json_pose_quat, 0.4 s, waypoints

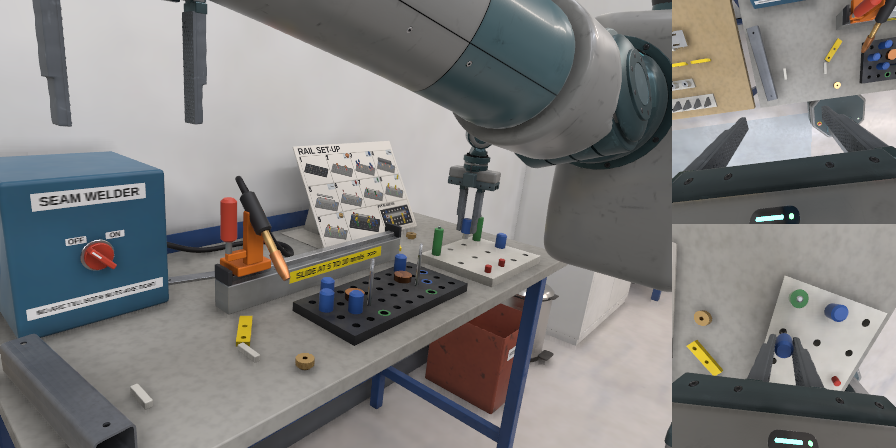R 537 -462 75, 0 0 -100, -99 -17 0, 28. L 419 508 399, 0 0 -100, 0 -100 0, 128. Base. Camera -98 726 444, 67 -69 -28, -71 -71 6
{"right": {"position": [0.537, -0.462, 0.075], "rotation": [0.000, -0.764, 0.645, 0.000], "gripper": 0.028}, "left": {"position": [0.419, 0.508, 0.399], "rotation": [0.000, 1.000, 0.000, -0.001], "gripper": 0.128}, "base": [0.000, 0.000, 0.000]}

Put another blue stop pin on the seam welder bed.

{"right": {"position": [0.478, -0.366, 0.096], "gripper": 0.000}, "left": {"position": [0.419, 0.509, 0.399]}}
